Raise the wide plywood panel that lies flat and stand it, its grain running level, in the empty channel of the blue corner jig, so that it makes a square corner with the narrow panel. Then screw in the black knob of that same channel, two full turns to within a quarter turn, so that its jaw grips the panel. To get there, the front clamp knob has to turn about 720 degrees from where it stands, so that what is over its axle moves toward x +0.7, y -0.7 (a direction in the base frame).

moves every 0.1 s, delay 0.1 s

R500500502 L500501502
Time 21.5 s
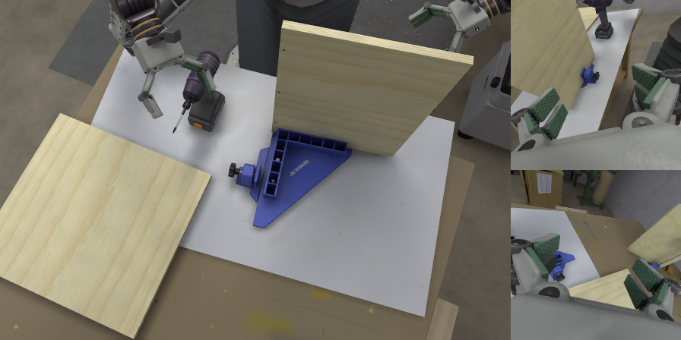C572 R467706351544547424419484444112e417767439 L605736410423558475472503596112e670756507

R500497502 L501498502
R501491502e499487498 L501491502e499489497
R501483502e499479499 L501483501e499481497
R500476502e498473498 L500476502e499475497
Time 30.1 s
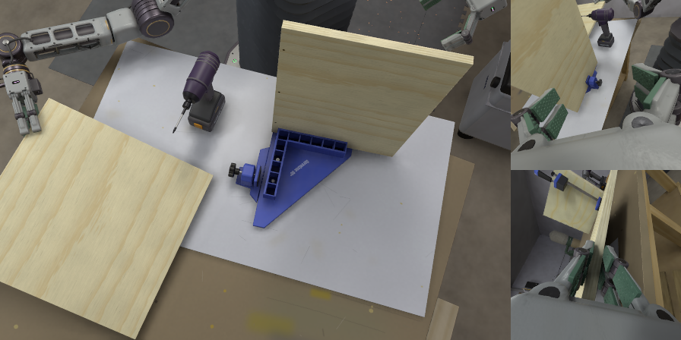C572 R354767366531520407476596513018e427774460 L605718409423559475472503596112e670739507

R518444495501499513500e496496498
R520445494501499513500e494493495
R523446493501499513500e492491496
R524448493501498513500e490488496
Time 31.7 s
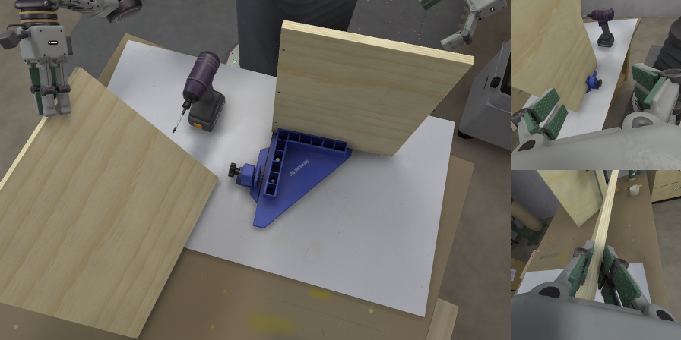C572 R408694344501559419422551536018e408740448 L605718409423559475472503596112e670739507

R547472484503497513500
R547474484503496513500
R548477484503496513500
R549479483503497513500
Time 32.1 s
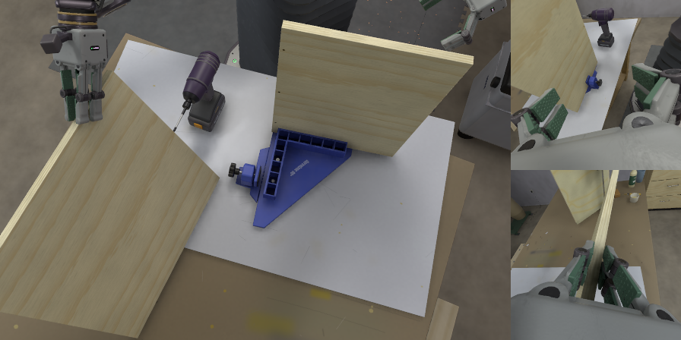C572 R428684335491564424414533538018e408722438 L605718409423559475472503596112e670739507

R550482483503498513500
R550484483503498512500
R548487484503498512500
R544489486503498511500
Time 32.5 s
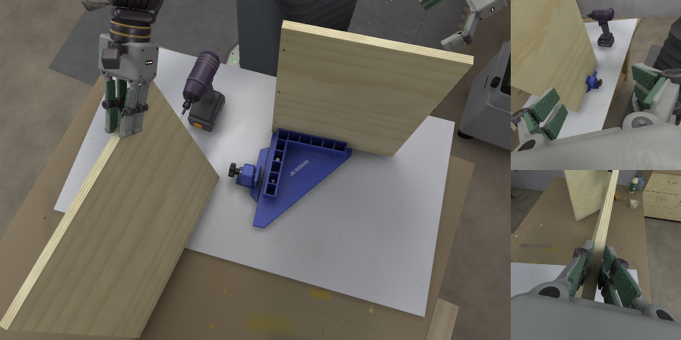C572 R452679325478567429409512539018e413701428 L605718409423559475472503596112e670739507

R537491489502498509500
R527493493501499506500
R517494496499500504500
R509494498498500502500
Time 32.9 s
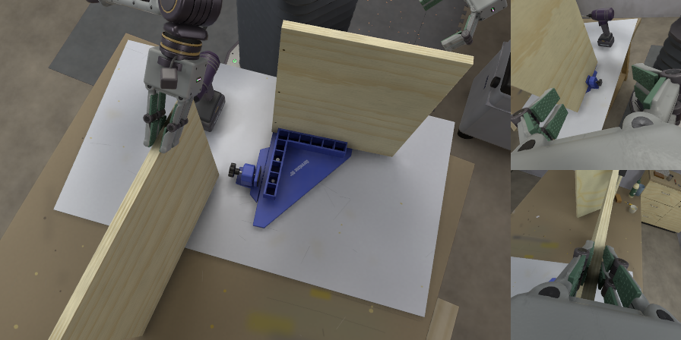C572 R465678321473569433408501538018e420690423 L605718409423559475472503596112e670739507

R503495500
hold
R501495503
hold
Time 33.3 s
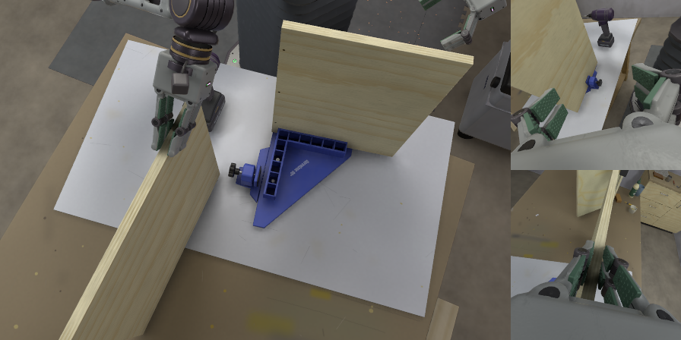C572 R466678320472569433408500538018e421689422 L605718409423559475472503596112e670739507

R501495503496499501500
R501497503497500501516
R500497502
hold
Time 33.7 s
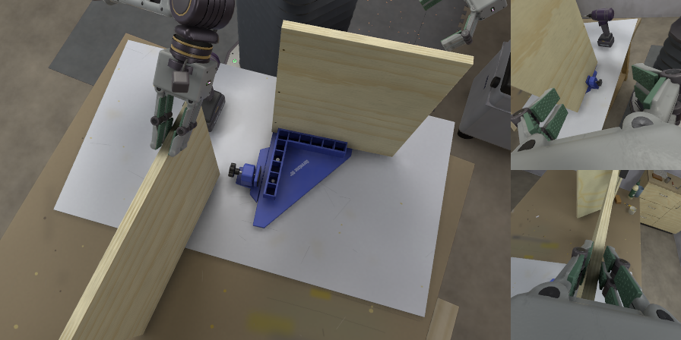C572 R466677320472568432408500539035e421688422 L605718410423559475472503596112e670739507

R498504498
R497504494
R494505488501500500500e506498494
R492505483
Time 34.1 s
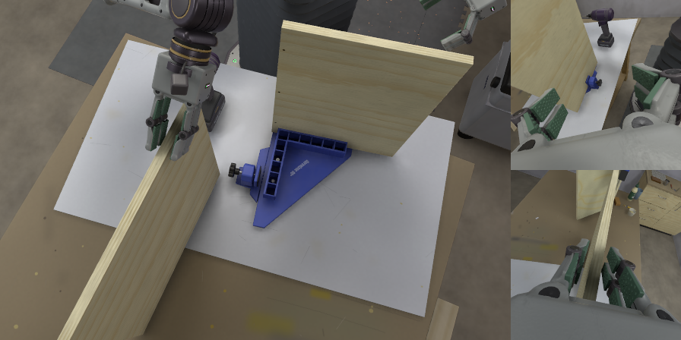C572 R465678317472567432408500538034e422689422 L605718409423559475472503596112e670739507

R489506477502500499500
R486506471502500499500
R485507468502500499500
R485508467502500499500
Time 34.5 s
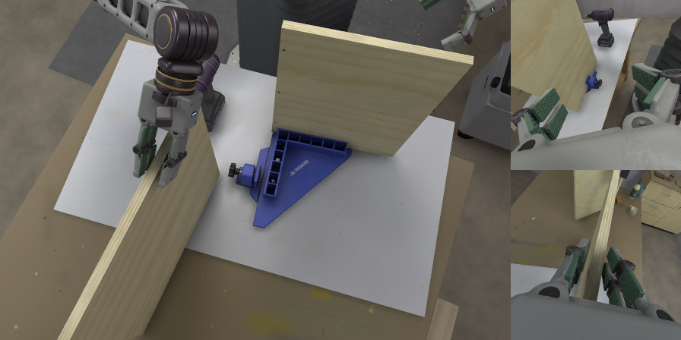C572 R458681302473571435408500539034e426685418 L605718410423559475472503596112e670739507

R487506471
R489505476501501500500
R492504484
R495502491500500500466
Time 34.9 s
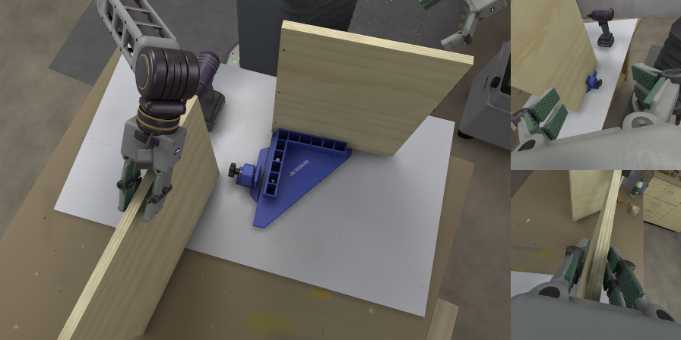C572 R454684292472572437408499540034e432681414 L605718409423559475472503596112e670739507

R498501497
R499501500
hold
hold
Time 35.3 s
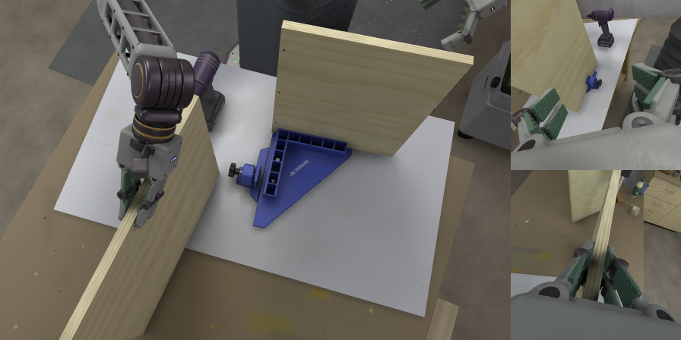C572 R453684291473572437408499539018e433681414 L605718410423559475472503596112e670739507

hold
R500497502
R500492502
R500482503e510494496
R501471505499500500500
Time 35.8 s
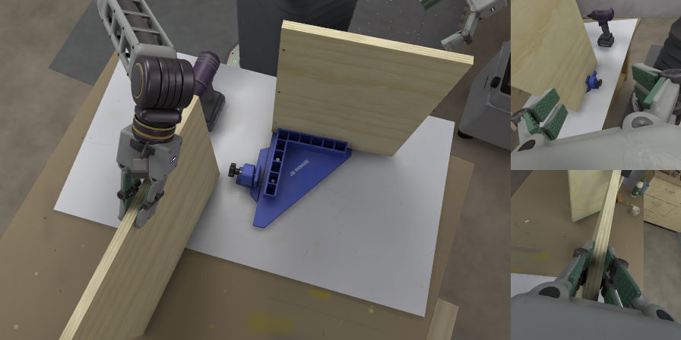C572 R453684290473573437408499539018e434681414 L605718409423559475472503596112e670739507

R504458508
R506445512495500501500
R506449512493500501500
R503461509
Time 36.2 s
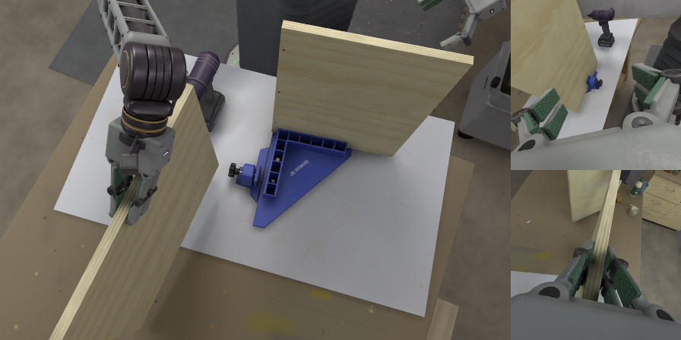C572 R454666291473572437408500539018e440673413 L605718409423559475472503596112e671739508

R501477505
R499486503
R501491503
R502492505
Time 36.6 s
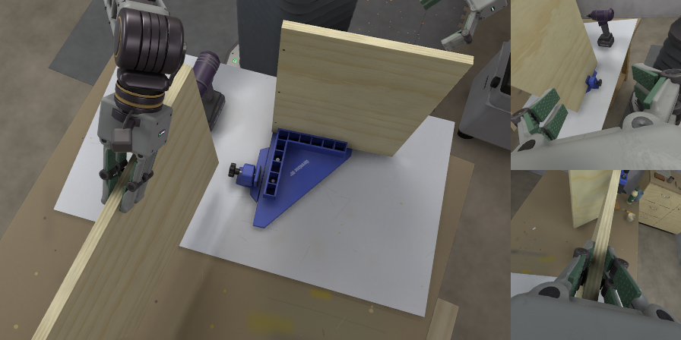C572 R453661291473573437408500539018e443670413 L604718409423559475472503596112e670739507

hold
hold
hold
R502494506
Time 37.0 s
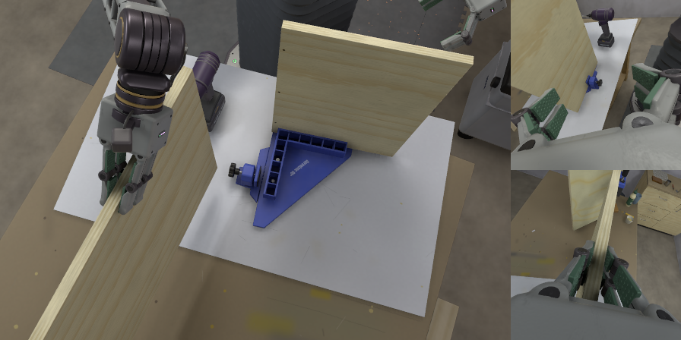C572 R453661292473572436408500539018e442670413 L605718409423559475472503596112e671739508

R503494505497500501500
R503493506
R502493507497500501500
R501493508501500500500
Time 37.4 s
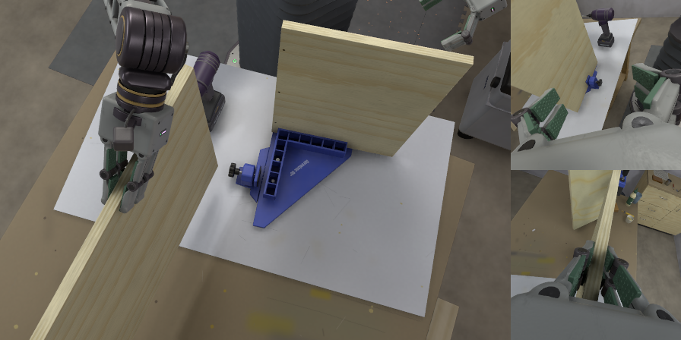C572 R454661292472570434408501539018e440671414 L605718409423559475472503596112e671739508

Re511499493
hold
hold
R503494505
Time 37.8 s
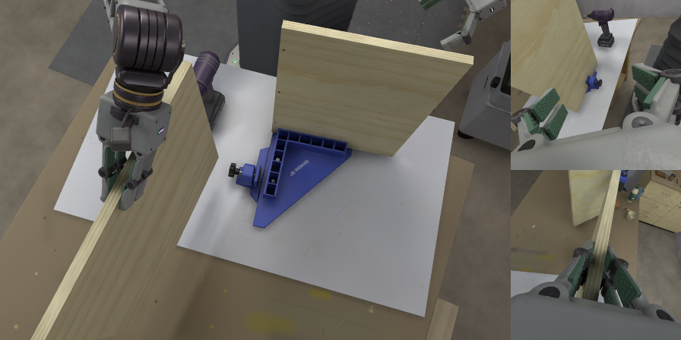C572 R454660292473572437408500539018e442670413 L605718409423559475472503596112e671739508

R504494507498499501500
R509493510501498500500
R516490513500498500500
R525489516497498501500
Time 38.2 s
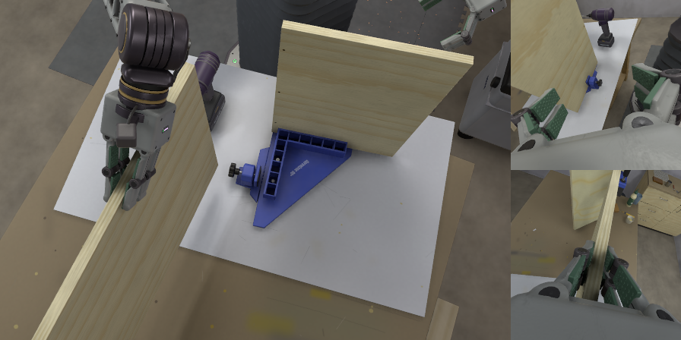C572 R456661293474572436407499538018e442670414 L604718409423559476472503596112e671739508

R530489517495498501500e500503499
R534491519496496501500e501503498
R539493521499495500500
R543493523500495499500
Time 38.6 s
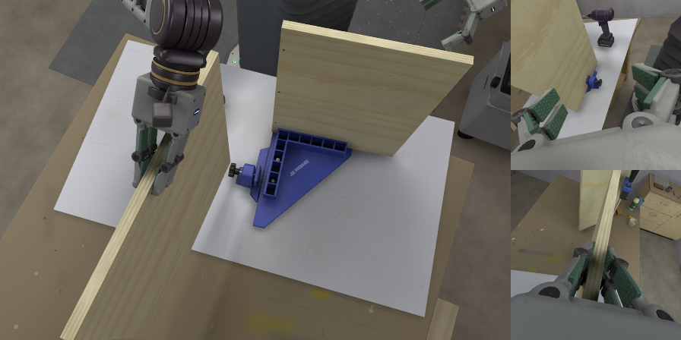C572 R469659299475569432406500534018e440671414 L605718409423559475472503596112e671739508

R547493524499495500500
R544493522497495501500
R538495519496495502500
R533497517497496502500e509499495
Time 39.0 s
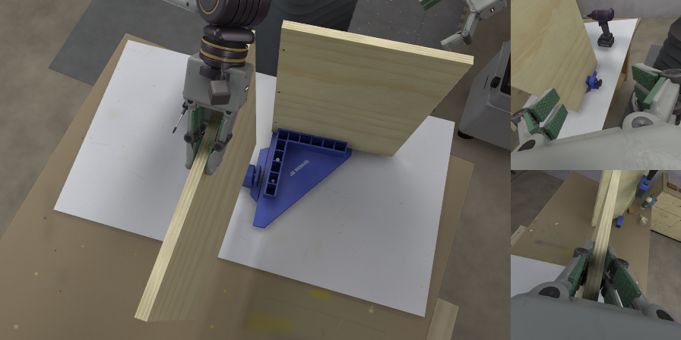C572 R488659307481570431404501527018e442669415 L605718409423559475472503596112e671739508

R530499516499497501500e511499494
R526499514499497500500e510496496
R522498514498497500500e507495498
R516496512497498501500e505497499
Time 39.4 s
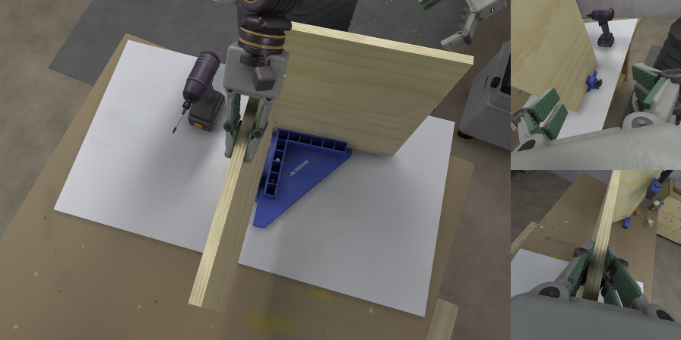C572 R500660312484570431403501523018e444669413 L605718409423559475472503596112e670739507

R509496509e506497499
R504496507e507497498
R502495505e506498499
Re505498499
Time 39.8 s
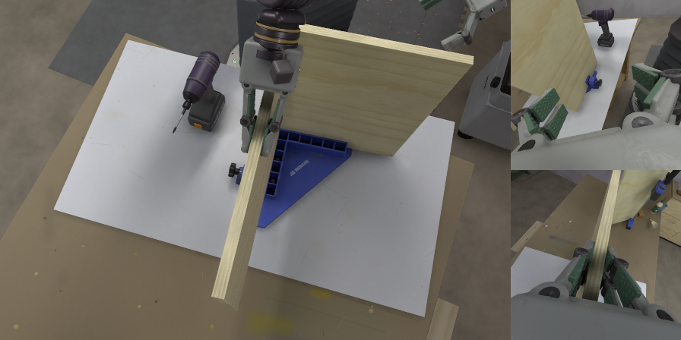C572 R504661314485571431402500522018e445668413 L605718409423559475472503596112e670739507

R501494505496500501500
hold
hold
R501494506
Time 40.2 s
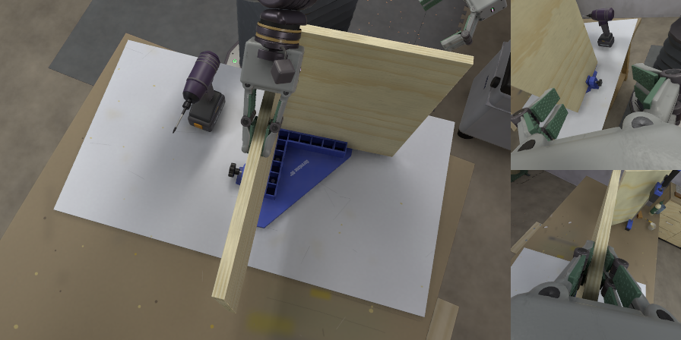C572 R504661313484568428402500522018e444669413 L605718409423559475472503596112e670739507

R502496507
R502498508497500500500
R502501509
R501503511
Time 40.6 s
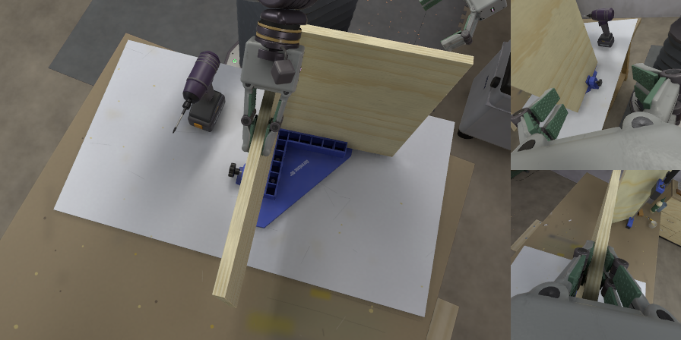C572 R504663315484569429402501522018e442670413 L605718409423559475472503596112e670739507

R501503512502499501500
R501502512
R502501511
R501501509
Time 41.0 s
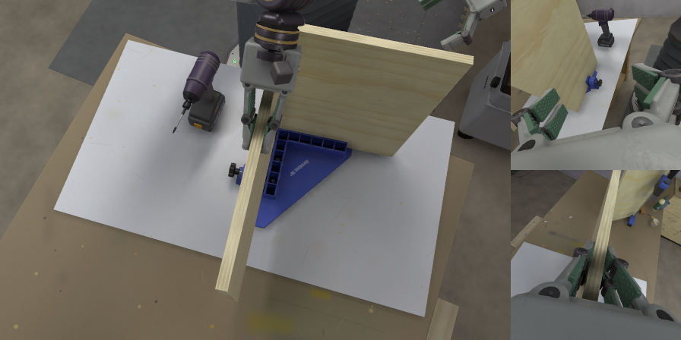C572 R504667318485572432402499521018e441671414 L605718409423559475472503596112e670739507

R499500507
R498501506
R498501507
R500502507
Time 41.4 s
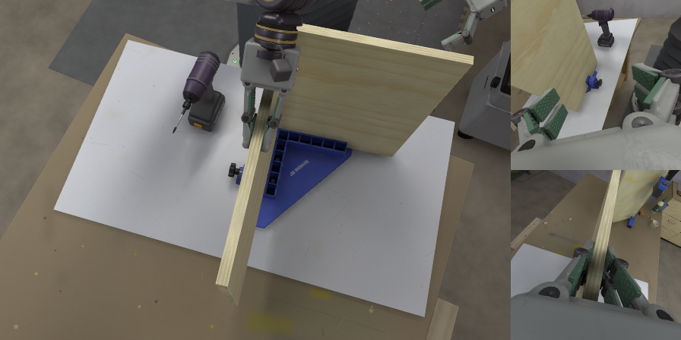C572 R503670318485570430402500521018e439673414 L605718409423559475472503596112e670739507

R502502507
R502502506
R501500505
R500497505
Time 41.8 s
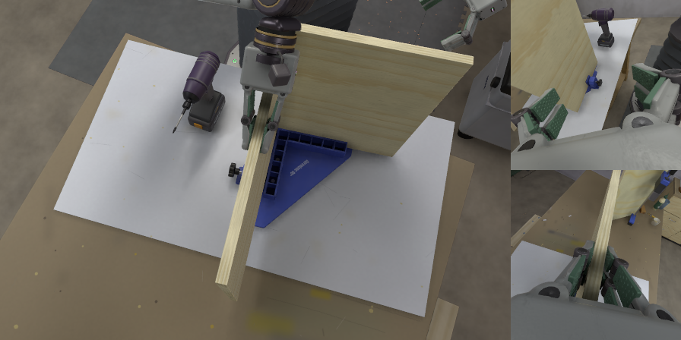C572 R504673319485569429402500521018e437674414 L605718409423559475472503596112e670739507

hold
hold
R501493505496500501500
R501494505
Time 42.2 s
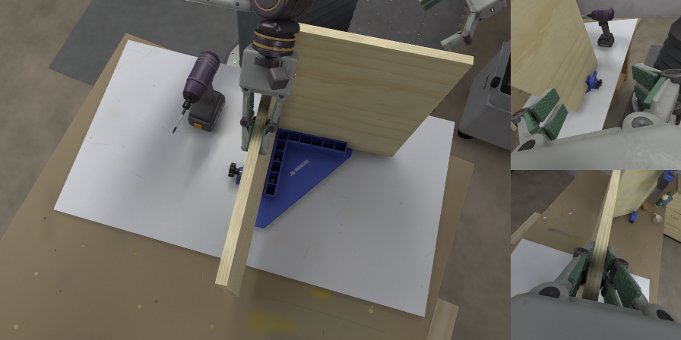C572 R504673319485570430402500521018e437674414 L605718409423559475472503596112e670739507

hold
R501496506
R502497506500500500500
R502499506
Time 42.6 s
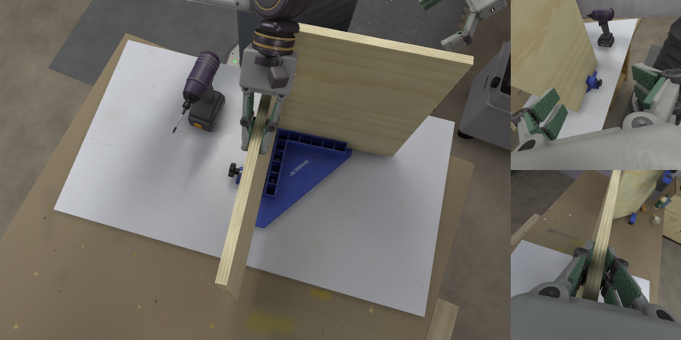C572 R503674319485571431402500521018e437674414 L605718409423559475472503596112e670739507

R502502506
R501504507
R501504507500500500500
R501503507
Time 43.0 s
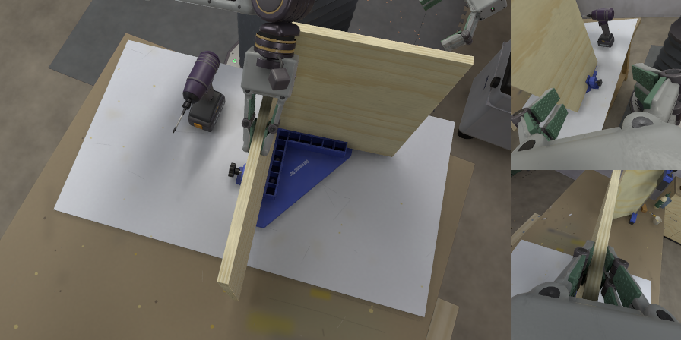C572 R504678320485569430402500521018e435676415 L605718409423559475472503596112e670739507

R502501507501500500500
R502500507
R502501507
R501501506
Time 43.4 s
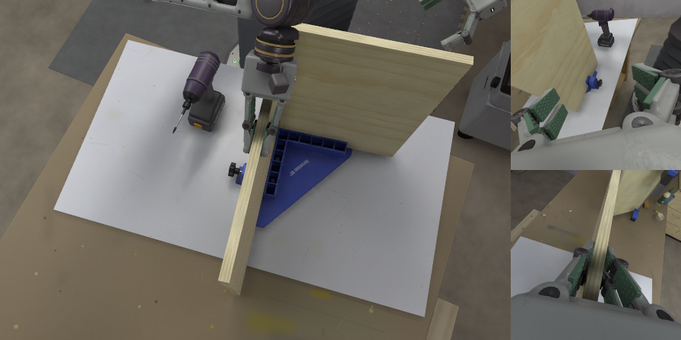C572 R504681321485571431402500521018e435677415 L605718409423559475472503596112e670739507

R501501504
R501502504
hold
hold
hold
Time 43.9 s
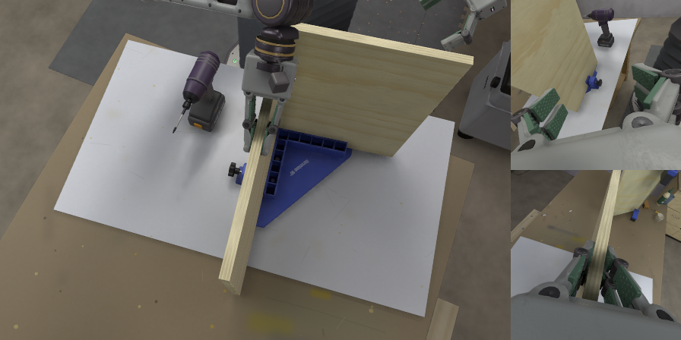C572 R504681321485571431402500521018e435677415 L605718409423559475472503596112e670739507

R500504502501500500540
R500500502501500500540
R501494504501500500540
R501487505e507496497
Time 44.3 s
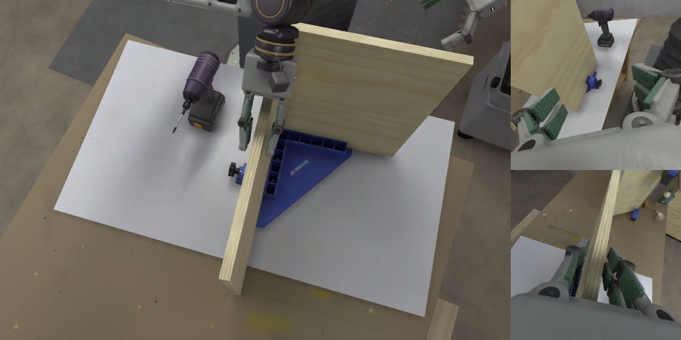C572 R504679322485571431402500521054e435676415 L605718410423559475472503596112e670739507

R501476508500500500500
R499466512500499500500
R486466517499494497500
R469476518499490495500
